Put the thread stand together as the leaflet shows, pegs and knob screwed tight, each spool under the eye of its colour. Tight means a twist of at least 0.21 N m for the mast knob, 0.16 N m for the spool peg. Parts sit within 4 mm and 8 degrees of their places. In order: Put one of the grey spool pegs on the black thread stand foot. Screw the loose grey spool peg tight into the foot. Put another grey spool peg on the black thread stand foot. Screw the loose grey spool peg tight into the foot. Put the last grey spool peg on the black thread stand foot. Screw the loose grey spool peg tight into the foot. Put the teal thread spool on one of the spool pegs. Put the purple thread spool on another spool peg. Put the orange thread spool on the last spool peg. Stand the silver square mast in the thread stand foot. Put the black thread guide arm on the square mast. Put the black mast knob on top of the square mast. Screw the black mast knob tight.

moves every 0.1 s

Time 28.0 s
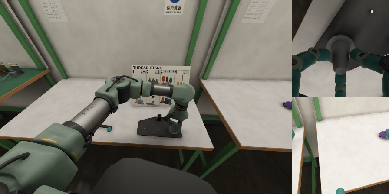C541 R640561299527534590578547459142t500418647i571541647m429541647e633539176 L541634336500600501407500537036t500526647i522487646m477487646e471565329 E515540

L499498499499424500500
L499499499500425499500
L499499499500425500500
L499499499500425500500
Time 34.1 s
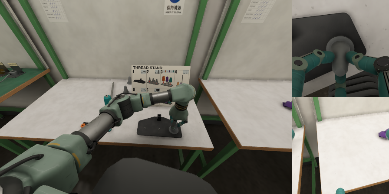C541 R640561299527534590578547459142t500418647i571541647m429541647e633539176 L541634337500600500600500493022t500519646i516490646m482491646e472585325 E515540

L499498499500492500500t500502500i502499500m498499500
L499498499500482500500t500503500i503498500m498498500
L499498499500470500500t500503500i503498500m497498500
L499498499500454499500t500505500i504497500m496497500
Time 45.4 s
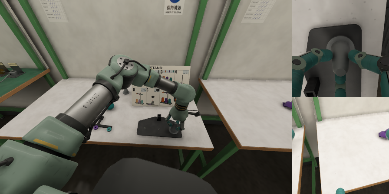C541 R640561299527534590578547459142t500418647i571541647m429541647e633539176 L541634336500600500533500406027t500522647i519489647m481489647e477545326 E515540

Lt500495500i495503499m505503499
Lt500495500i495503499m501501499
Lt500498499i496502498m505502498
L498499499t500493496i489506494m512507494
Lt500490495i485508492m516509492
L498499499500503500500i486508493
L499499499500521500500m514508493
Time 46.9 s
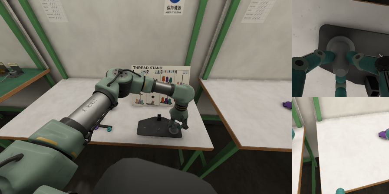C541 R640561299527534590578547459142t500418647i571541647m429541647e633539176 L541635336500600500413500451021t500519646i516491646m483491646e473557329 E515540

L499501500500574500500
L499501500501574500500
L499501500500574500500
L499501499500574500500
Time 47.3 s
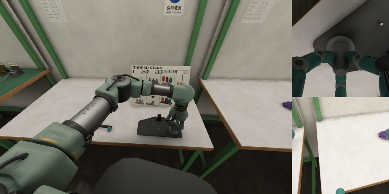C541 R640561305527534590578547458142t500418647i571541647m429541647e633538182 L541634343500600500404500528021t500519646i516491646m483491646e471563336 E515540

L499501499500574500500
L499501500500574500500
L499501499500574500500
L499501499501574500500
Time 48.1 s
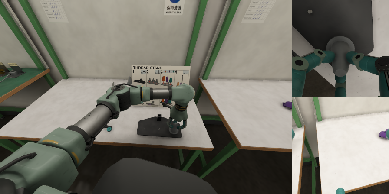C541 R640561305527534590578547458142t500418647i571541647m429541647e633538182 L541634343500600500527500596021t500518646i516491646m483491646e471574334 E515540

L500501499500575500500
L499501499500575500500
L499501499500574500500
L499501499500574500500
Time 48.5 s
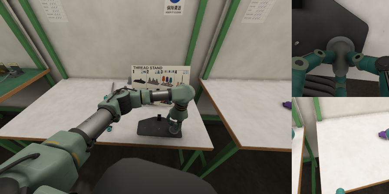C541 R640561305527534590578547458142t500418647i571541647m429541647e633538182 L541634343500600500588500548021t500518646i516491646m483491646e471579333 E515540

L500501499500570500500e505521492
L499501498500553500500
hold
hold
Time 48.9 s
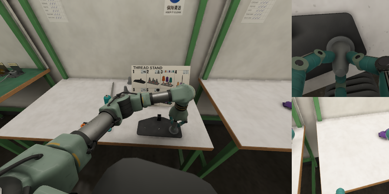C541 R640561299527534590578547459142t500418647i571541647m429541647e633539176 L541635336500600500600500496021t500518646i516491646m483491646e472585325 E515540

hold
hold
L499501499
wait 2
L499500499t500490496i486508493m515507493
L499499499500498500500t500496499i495503498m505502498
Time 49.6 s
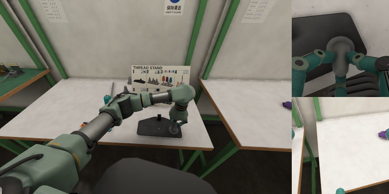C541 R640561299527534590578547459142t500418647i571541647m429541647e633539176 L541635337500600500600500494021t500518646i516491646m483491646e472585325 E515540

L499499499500496500500t500501500i501500500m499500500
L499498498500492500500t500502500i502499500m498499500
L499498498500482499500t500503500i503499500m498499500
L499498499500470499500t500504500i503498500m497498500
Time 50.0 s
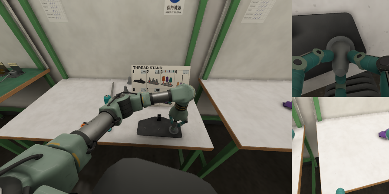C541 R640561299527534590578547459142t500418647i571541647m429541647e633539176 L541635336500600500600500501026t500521646i519490646m481490647e472584325 E515540

L499498499500454499500
L499498499500440500500t500501500i502498500
L499499499500431500500t500501500i502498500m498499500
L499498499500427500500t500501500m499499500
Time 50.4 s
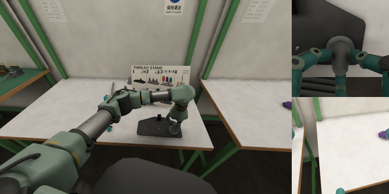C541 R640561299527534590578547459142t500418647i571541647m429541647e633539176 L541634336500600500585500553033t500524646i521488646m478488647e471580326 E515540

L499499499500425500500t500502500
L499498499500424500500
L499499499500424500500
L499498500500424500500
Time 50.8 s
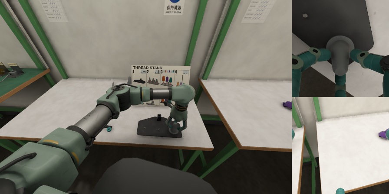C541 R640561299527534590578547459142t500418647i571541647m429541647e633539176 L541635336500600500521500598035t500526646i522487646m478487647e470574328 E515540

L499498500500424500500
L499498500500424499500
L499498499500424499500
L498499499500424499500
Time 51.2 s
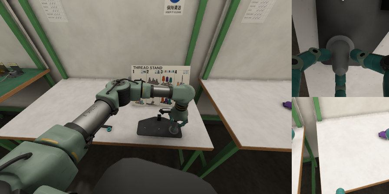C541 R640561299527534590578547459142t500418647i571541647m429541647e633539176 L541634336500600501444499583035t500526646i522487646m478487647e471568329 E515540

L498499499499424500500
L499499499499424500500e505486500
L499498499499424500500
L499498499500424500500
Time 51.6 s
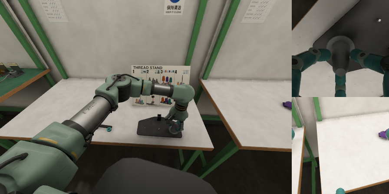C541 R640561299527534590578547459142t500418647i571541647m429541647e633539176 L541634336500600500401500517035t500526646i522487646m478487647e471563329 E515540

L499498499500425500500
L499498499500425500500
L499499499500425500500
L498499500500424500500
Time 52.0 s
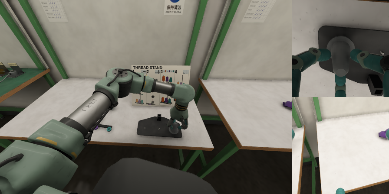C541 R640561299527534590578547459142t500418647i571541647m429541647e633539176 L541634336500600500419500441035t500526646i522487646m478487647e473556329 E515540

L498499500500424500500
L498498500500424500500
L499498499500424500500
L499498499500428500500
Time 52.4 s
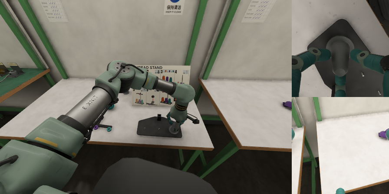C541 R640561299527534590578547458142t500418647i571541647m429541647e633539176 L541634336500600500487500401035t500526646i522487646m478487647e475550328 E515540

L499499499500446500500
hold
hold
hold
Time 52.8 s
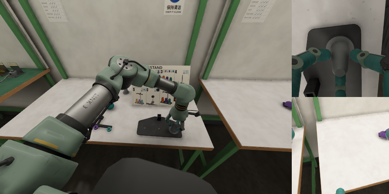C541 R640561299527534590578547459142t500418647i571541647m429541647e633539176 L541634336500600500533500406035t500526646i522487646m478487647e477546327 E515540

hold
hold
Lt500497500i497502500m504502500
Lt500496500i496502500
Li496502500m504502500
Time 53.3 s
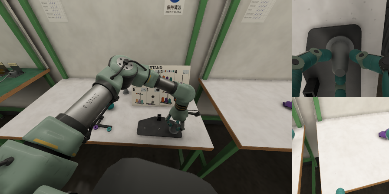C541 R640561299527534590578547459142t500418647i571541647m429541647e633539176 L541634336500600500534500406030t500523646i520488646m480489647e477546327 E515540

Lt500496500i496502500m505503500
Lt500496501i496502500
Lt500496501i500501500m500500499
Lt500500499i499501499m503501499
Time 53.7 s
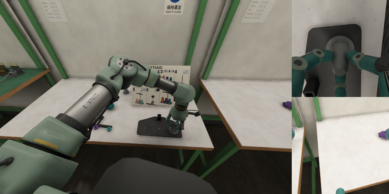C541 R640561299527534590578547459142t500418647i571541647m429541647e633539176 L541634336500600500533500406025t500519647i518490647m482490647e477546327 E515540

Lt500495497i491505496m510506496
Lt500489495i484509492m517510492
Lt500486493i480511489m521512488
L499498499501503500500
L499499499501521500500
L499499499500541499500
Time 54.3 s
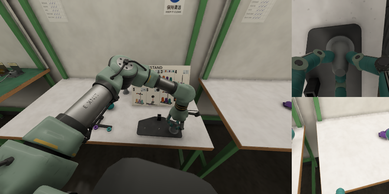C541 R640561299527534590578547459142t500418647i571541647m429541647e633539176 L541634336500600500529500404021t500518646i516491646m483491647e477546327 E515540

L499500499500558499500
L499500499500567500500
L499501499500570500500
L499501499500571500500
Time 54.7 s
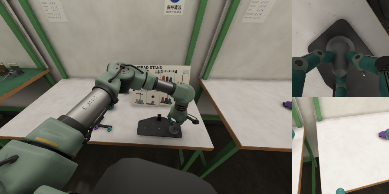C541 R640560305527534590578547458142t500418647i571541647m429541647e633538182 L541634342500600500466500406021t500518646i516491646m483492647e474551334 E515540

L499501499500571500500
L499501499500572500500m521509489
L499501499500572500500
L499501499500572500500
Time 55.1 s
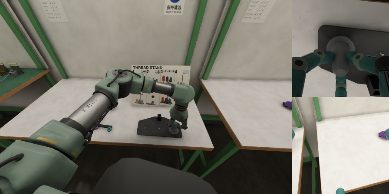C541 R640560305527534590578547458142t500418647i571541647m429541647e633538182 L541634342500600500410500455021t500518646i516491646m483492647e472558335 E515540

L499501499500571500500
L499501499500571500500
L499501499500571500500
L499501499500572500500
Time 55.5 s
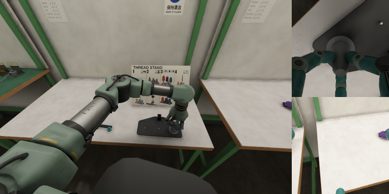C541 R640560305527534590578547458142t500418647i571541647m429541647e633538182 L541634343500600500404500529021t500519646i516491646m483492647e471564335 E515540

L499501499500572500500
L499501499500572500500
L499501499500571500500
L499501499500571500500
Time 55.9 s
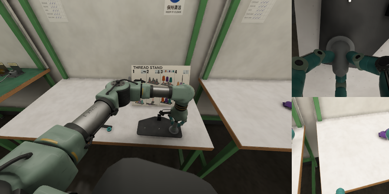C541 R640560305527534590578547458142t500418647i571541647m429541647e633538182 L541634343500600500451500587021t500519645i516491646m483492647e471570335 E515540

L499501499500571500500
L499501499501568500500
L499501499501551500500
hold
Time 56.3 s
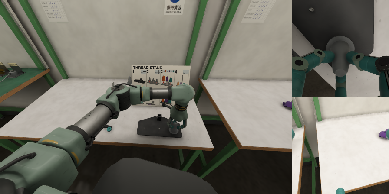C541 R640560305527534590578547458142t500418647i571541647m429541647e633538182 L541634343500600500519500598021t500518645i516491646m483491647e470574334 E515540

L499501499500513500500
hold
Lt500487494m521508489
hold
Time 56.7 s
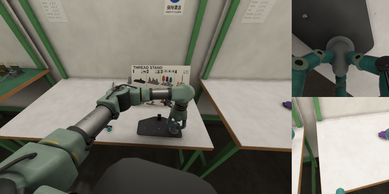C541 R640560305527534590578547458142t500418647i571541647m429541647e633538182 L541634343500600500531500595021t500518645i516491646m483491647e470575334 E515540

L499501499500501500500
L499501499500507500500
L499502499500515500500
L499502499500521500500
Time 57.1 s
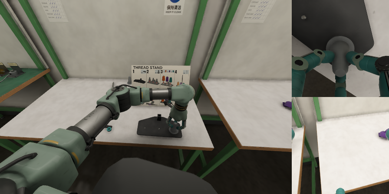C541 R640560305527534590578547458142t500418647i571541647m429541647e633538182 L541634343500600500536500593021t500518645i516491646m484491647e470576334 E515540

L499502499500524500500
L499502499500525500500
L499502499500526500500
L499502499500526500500
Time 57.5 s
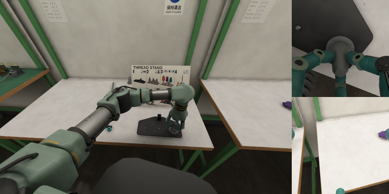C541 R640560305527534590578547458142t500418647i571541647m429541647e633538182 L541634343500600500559500580021t500518645i516491646m483491647e470577334 E515540

L499501499500526500500
L499502499500526500500
L499502499501526500500
L499502499501526500500
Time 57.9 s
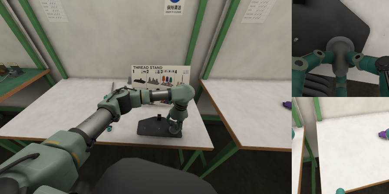C541 R640560305527534590578547458142t500418647i571541647m429541647e633538182 L541634343500600500579500561021t500518645i515490646m483492647e471579333 E515540

L499501499501527500500i483511490m523507488
L499501498500527500500
L499501498500526500500
L499502498500521500500i485513490m524505488
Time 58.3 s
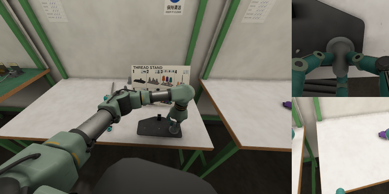C541 R640561299527534590578547459142t500418647i571541647m429541647e633539176 L541635337500600500593500537021t500518645i514488646m481493647e471581326 E515540

L499502498500516500500
L499502499500512500500i486516490m525503488
L499501499500510500500
L499501499500510501500
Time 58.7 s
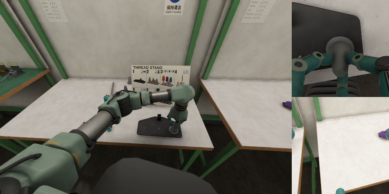C541 R640561299527534590578547459142t500418647i571541647m429541647e633539176 L541635337501600500597499523021t500518645i513487646m482494646e471582326 E515540

L499501499500509501500i487518490m526501488
hold
L499501499500504500500i488520490m526500489
hold
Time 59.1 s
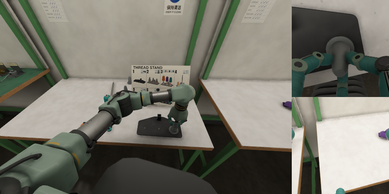C541 R640561299527534590578547459142t500418647i571541647m429541647e633539176 L541635336500600500599500515021t500518645i513487646m482494646e471583326 E515540

L499499499500500500500t499488494i488521489m527499488
hold
Lt499487494i489522489m527498488
hold
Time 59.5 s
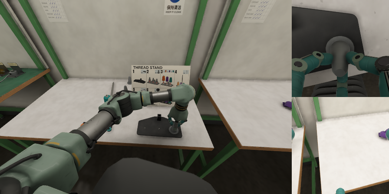C541 R640561299527534590578547459142t500418647i571541647m429541647e633539176 L541635336500600500599500516021t500518645i514487646m483494646e471583326 E515540

hold
L499499500t499489495i487519490m523503489
Lt500495498i494507497m510502497
Lt500501500i500499500m499500500
Lt500502500i502499500m499499500
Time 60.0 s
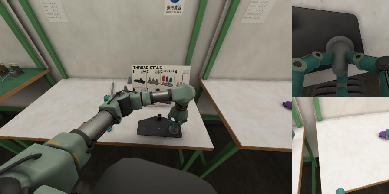C541 R640561299527534590578547459142t500418647i571541647m429541647e633539176 L541635336500600500599500515024t500519646i515486646m481493647e471582326 E515540

Lt500503500i503499500m498498500
Lt500503500i504499500m498498500
Lt500510500i510497500m491493499
Lt500513501i513496501m488490500
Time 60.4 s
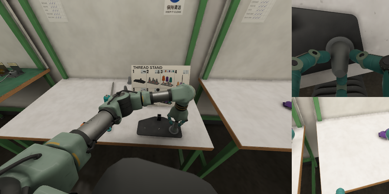C541 R640561299527534590578547459142t500418647i571541647m429541647e633539176 L541635336500600500599500515038t500527646i522484646m476488646e471582325 E515540

Lt500511501i511497500m490492500
Lm495496500
hold
Lt500501500m500499500
Lt500501500
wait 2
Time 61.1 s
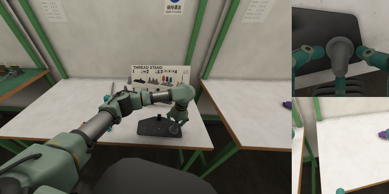C541 R640561299527534590578547459142t500418647i571541647m429541647e633539176 L541635336500600500599500515055t500536647i530482646m469482646e471582325 E515540

L499495499
L499491499
L498481499
L498471500
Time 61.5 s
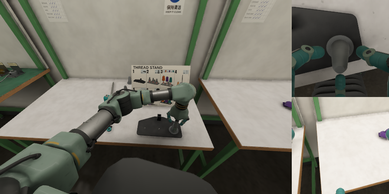C541 R640561299527534590578547459142t500418647i571541647m429541647e633539176 L541632336500600500599500515055t500536647i531482646m469482646e471581326 E515540

L493464502502495494500
L485462504505488486500
L476468507509481478500
L470476510511477473500
